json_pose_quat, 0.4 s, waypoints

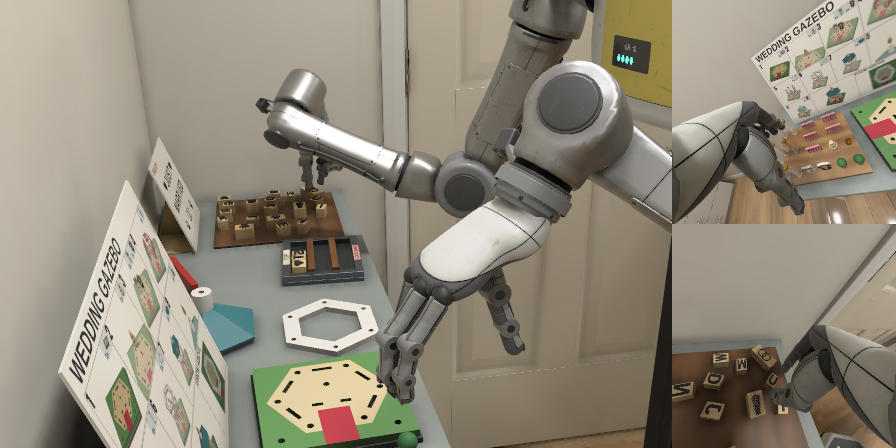R 330 -662 71, 13 -12 -98, -83 -55 -5, 15, tips 15 28 134, 16 73 136, 7 47 80, -11 44 72. L 552 200 218, 0 0 -100, -100 0 0, 104, tips 9 10 133, 25 -112 135, 6 -113 135, -11 -113 131. Base. Camera 866 688 596, -36 -84 -39, -91 41 -5
{"right": {"position": [0.330, -0.662, 0.071], "rotation": [0.019, 0.876, -0.475, 0.087], "gripper": 0.015, "thumb": [0.015, 0.028, 0.134], "index": [0.016, 0.073, 0.136], "middle": [0.007, 0.047, 0.080], "ring": [-0.011, 0.044, 0.072]}, "left": {"position": [0.552, 0.200, 0.218], "rotation": [0.001, 0.707, -0.707, -0.001], "gripper": 0.104, "thumb": [0.009, 0.010, 0.133], "index": [0.025, -0.112, 0.135], "middle": [0.006, -0.113, 0.135], "ring": [-0.011, -0.113, 0.131]}, "base": [0.000, 0.000, 0.000]}

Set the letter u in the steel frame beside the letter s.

{"right": {"position": [0.324, -0.673, 0.056], "rotation": [0.056, 0.846, -0.523, 0.087], "index": [0.017, 0.073, 0.136], "middle": [0.007, 0.047, 0.081], "ring": [-0.011, 0.043, 0.072]}}
